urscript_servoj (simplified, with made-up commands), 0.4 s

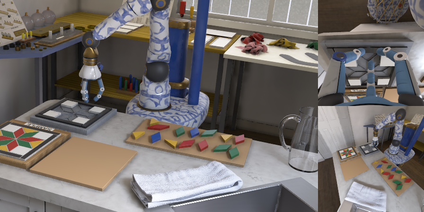R joints -34 15 -91 133 22 49 -131, 257 -226 57, 3 1 -100, 52 85 3, 34, tips 0 -25 146, 21 12 147, -22 12 147. Torso joints 524. Base. Camera 1986 664 789, -88 -29 -36, -34 94 7
servoj([-0.5892, 0.2622, -1.5910, 2.3253, 0.3892, 0.8592, -2.2819])
rq_move(195)
set_thumb([0.000, -0.025, 0.146])
set_index([0.021, 0.012, 0.147])
set_middle([-0.022, 0.012, 0.147])
set_torso([0.524])
set_base([0.000, 0.000, 0.0000])

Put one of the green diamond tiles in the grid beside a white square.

servoj([-0.8305, 0.3190, -1.7665, 2.2855, 0.4206, 0.9608, -2.2145])
rq_move(193)
set_index([0.022, 0.013, 0.146])
set_base([0.000, 0.000, -0.0002])
